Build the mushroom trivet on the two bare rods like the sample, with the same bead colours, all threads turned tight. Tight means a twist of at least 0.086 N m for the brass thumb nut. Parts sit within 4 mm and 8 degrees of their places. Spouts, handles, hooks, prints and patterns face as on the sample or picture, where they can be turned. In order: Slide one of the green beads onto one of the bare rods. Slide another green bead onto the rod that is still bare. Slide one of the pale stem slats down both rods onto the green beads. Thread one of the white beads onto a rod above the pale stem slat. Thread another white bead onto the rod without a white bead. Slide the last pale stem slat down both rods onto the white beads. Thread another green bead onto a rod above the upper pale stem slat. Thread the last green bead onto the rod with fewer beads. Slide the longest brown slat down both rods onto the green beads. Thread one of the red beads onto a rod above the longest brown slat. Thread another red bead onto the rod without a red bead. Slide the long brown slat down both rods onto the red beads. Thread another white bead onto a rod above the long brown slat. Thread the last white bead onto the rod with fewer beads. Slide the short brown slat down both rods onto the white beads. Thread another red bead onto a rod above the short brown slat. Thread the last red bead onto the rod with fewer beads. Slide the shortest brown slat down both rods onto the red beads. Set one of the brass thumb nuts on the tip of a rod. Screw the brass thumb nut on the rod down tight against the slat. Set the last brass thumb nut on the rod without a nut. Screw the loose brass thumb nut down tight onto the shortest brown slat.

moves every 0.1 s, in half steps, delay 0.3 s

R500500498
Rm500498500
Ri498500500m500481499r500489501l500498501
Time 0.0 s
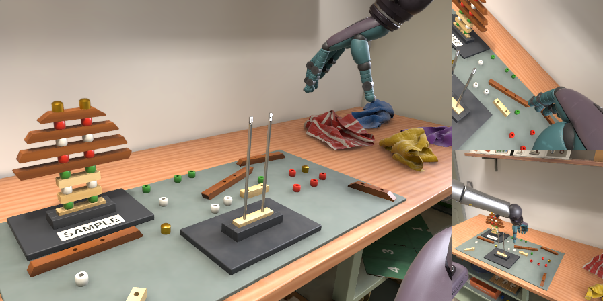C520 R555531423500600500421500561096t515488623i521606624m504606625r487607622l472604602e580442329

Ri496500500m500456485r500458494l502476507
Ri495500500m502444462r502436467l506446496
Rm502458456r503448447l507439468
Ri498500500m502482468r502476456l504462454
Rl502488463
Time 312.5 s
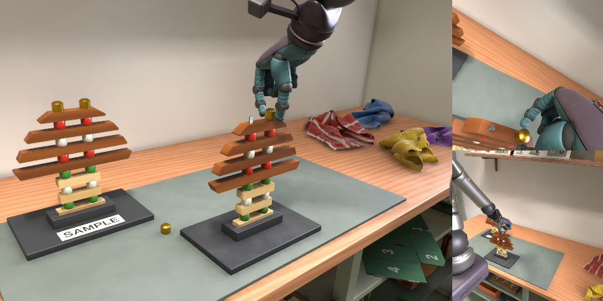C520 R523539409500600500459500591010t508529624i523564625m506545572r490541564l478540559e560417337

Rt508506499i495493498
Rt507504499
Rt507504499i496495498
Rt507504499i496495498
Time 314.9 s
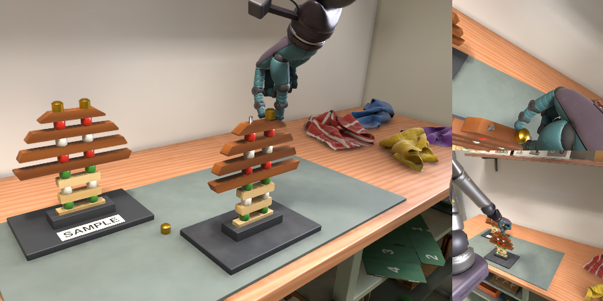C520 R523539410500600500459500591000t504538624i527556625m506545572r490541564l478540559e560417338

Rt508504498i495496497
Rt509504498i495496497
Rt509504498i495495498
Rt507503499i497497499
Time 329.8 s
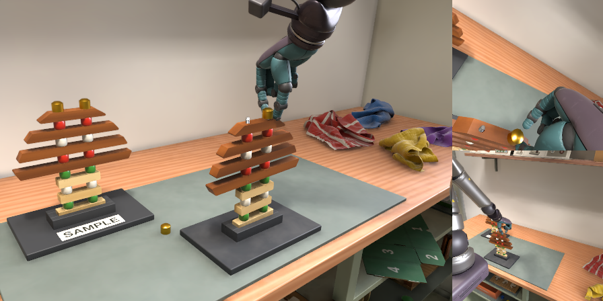C520 R523539410500600500459500591009t513531623i517565625m506545572r490541564l478540559e560417338

Rt504509500i497491499
Rt508509499i495491498
Rt508505499
Ri496495498
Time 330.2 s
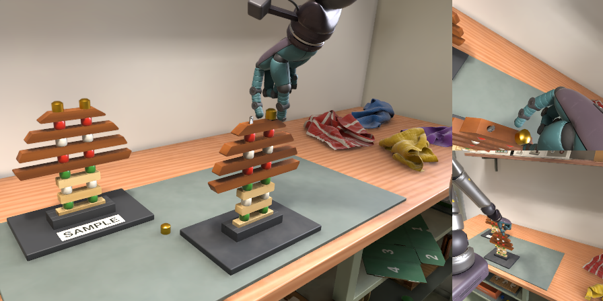C520 R523539409500600500459500591002t502535624i529559625m506545572r490541564l478540559e560417338

Rt507503499
Rt507504499i495496498
Rt508504499i495496498
Rt509504498i494496497
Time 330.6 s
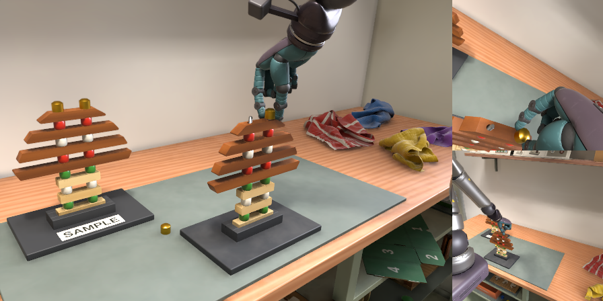C520 R523539410500600500459500591000t506538624i526556625m506545572r490541564l478540559e560417338

Rt509504498i495495497
Rt508504498i496496498
hold
Rt504494501i498506502
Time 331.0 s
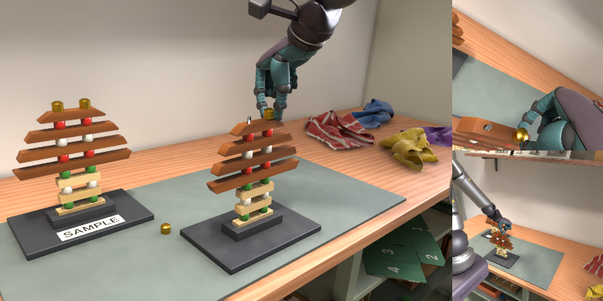C520 R523539410500600500459500591000t510537624i521557625m506545572r490541564l478540559e560417338

Rt503491501i498509501
Rt503490501i499510501
Rt499493501i503506500
Rt493497501i508501500
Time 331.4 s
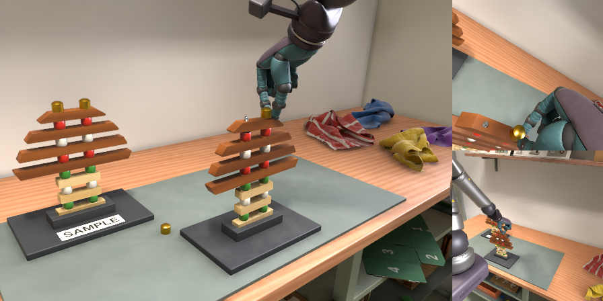C520 R523539410500600500459500591000t514537623i516556624m506545572r490541564l478540559e560417338

Rt489502501i512496500
Rt489505501i511494501
Rt495507500i506493500
Rt501508500i499492499
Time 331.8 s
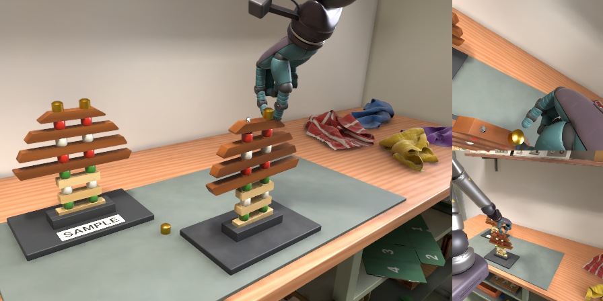C520 R523539410500600500459500591010t511530623i519565625m506545572r490541564l478540559e560417338

Rt507509499i495491498
Rt508506499i495493498
hold
Rt507503499i496495498
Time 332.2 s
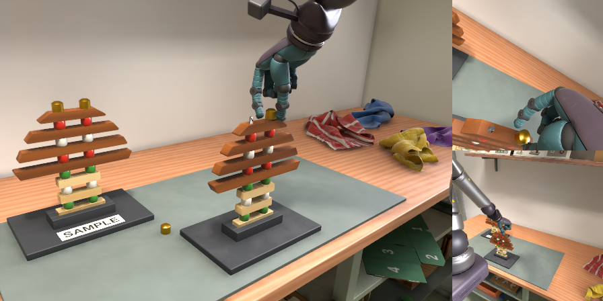C520 R523539409500600500459500591000t503536624i529557625m506545572r490541564l478540559e560417338

Rt507503499i496495498
Rt508504499i495496498
Rt508504499i495496498
Rt509504499i495496498
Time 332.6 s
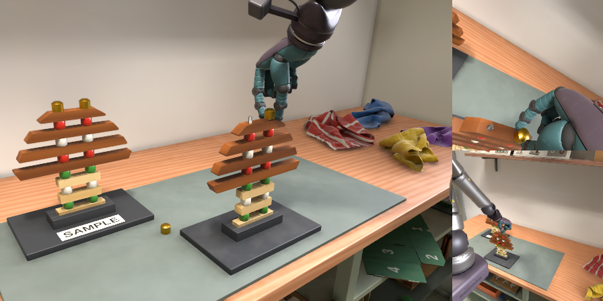C520 R523539410500600500459500591000t506537624i526556625m506545572r490541564l478540559e560417338

Rt509504498i496495498
hold
Rt504495501i497505501
Rt504493501i498508501
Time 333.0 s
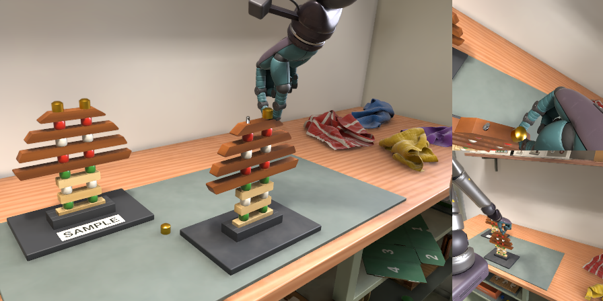C520 R523539410500600500459500591000t511537624i519557624m506545572r490541564l478540559e560417338

Rt504491501i498510501
Rt501492501i500507501
Rt496495501i506503500
Rt490500501i511498500
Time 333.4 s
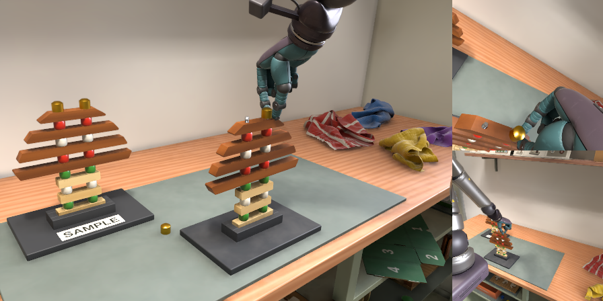C520 R523539410500600500459500591001t514535623i516559625m506545572r490541564l478540559e560417338

Rt489504501i513494500
Rt492506500i508493500
Rt499507499i502493499
Rt505508499i496491498
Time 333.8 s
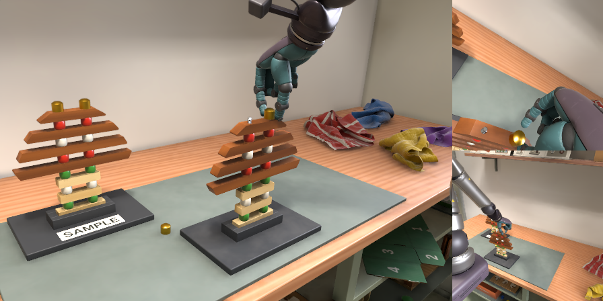C520 R523539410500600500459500591009t509530624i521565625m506545572r490541564l478540559e560417338

Rt508509499i495491498
Rt507505500i496494499
Rt507504500
Rt508503499i496495498
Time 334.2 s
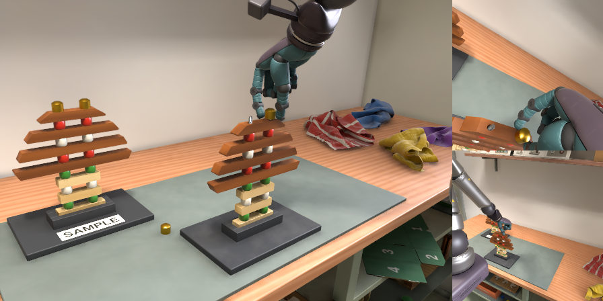C520 R523539409500600500459500591000t503537624i528556625m506545572r490541564l478540559e560417338

Ri495496497
Rt508504498i494496497
Rt509504498i495496497
Rt509504498i495495498
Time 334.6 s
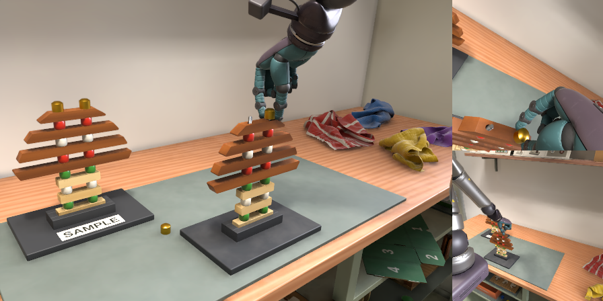C520 R523539410500600500459500591000t507537624i525556625m506545572r490541564l478540559e560417338

Rt508504499
hold
Rt504494501i498507501
Rt504491501i498510501
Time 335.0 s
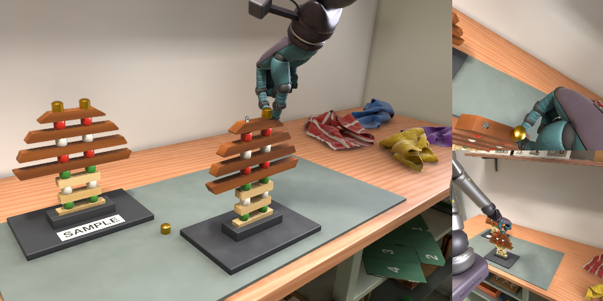C520 R523539410500600500459500591000t513537623i518556624m506545572r490541564l478540559e560417338

Rt503490501
Rt497493501i503505501
Rt492498501i509500501
Rt488503500i513496500
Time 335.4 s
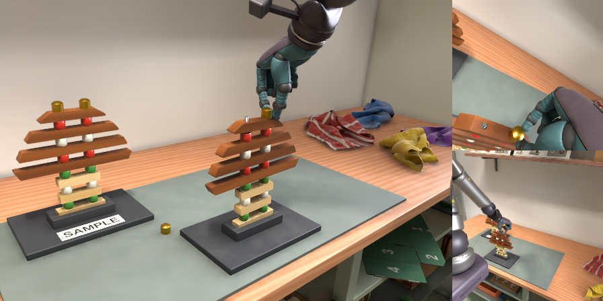C520 R523539410500600500459500591005t515533623i516562624m506545572r490541564l478540559e560417338

Rt490506500i511494500
Rt496507500i505493499
Rt503508500i498492499
Rt507509499i494490498
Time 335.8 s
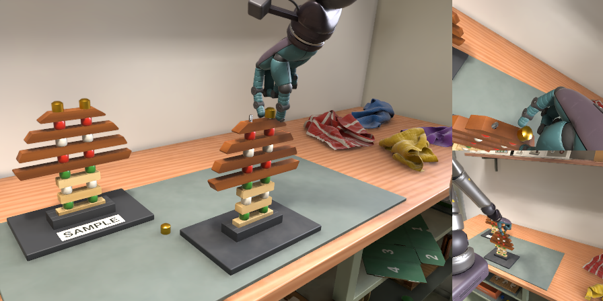C520 R523539409500600500459500591007t505531624i527563625m506545572r490541564l478540559e560417338

Rt508505500i495493499
Ri496495498
Rt507504500
Rt508504499i496496498
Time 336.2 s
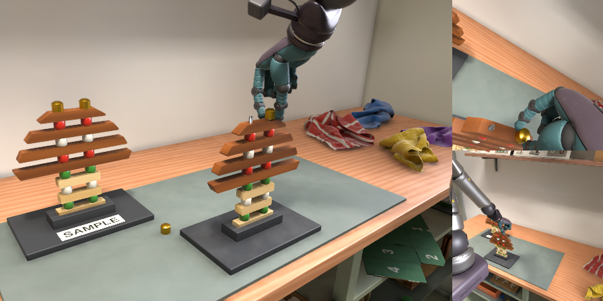C520 R523539410500600500459500591000t504538624i527556625m506545572r490541564l478540559e560417338

Rt508504498i495496498
Rt509504498i495496498
Rt509504498i495495498
Rt508504498i496495498
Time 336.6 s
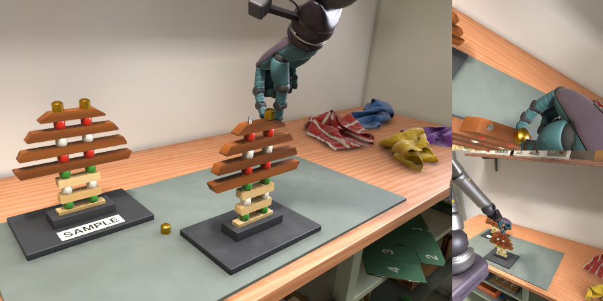C520 R523539410500600500459500591000t507537624i524557625m506545572r490541564l478540559e560417338

Rt507504498
Rt504495501i497505501
Rt504493501i498509501
Rt503491501i498510501
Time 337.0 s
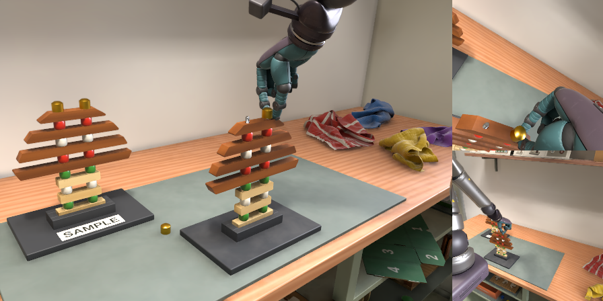C520 R523539410500600500459500591000t513537623i517556624m506545572r490541564l478540559e560417338

Rt500492501i501507500
Rt494496501i507502500
Rt490501501i512497500
Rt489505500i513494500
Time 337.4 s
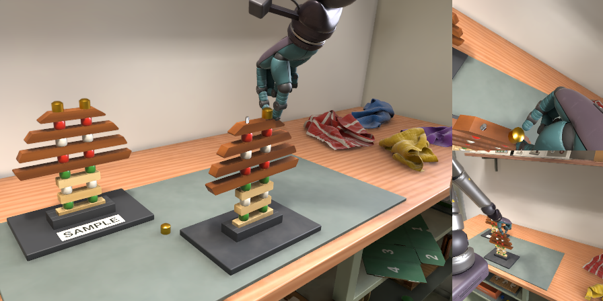C520 R523539410500600500459500591007t514532623i515564625m506545572r490541564l478540559e560417338

Rt494506500i507493500
Rt500508500i500493500
Rt506509500i495491499
R504500501t508509499i495491498
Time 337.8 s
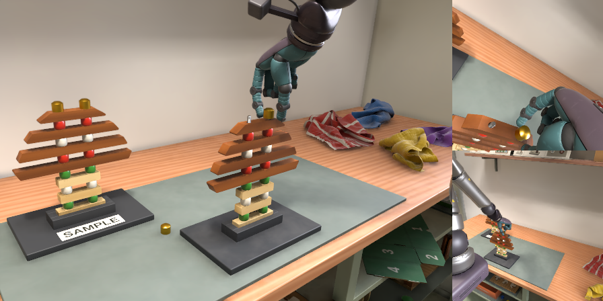C520 R523539409500600500459500591005t503533624i529561625m506545572r490541564l478540559e560417338

Rt507504500i496494498
Rt507503499i496495497
Rt508503499
Rt508504499i495496498
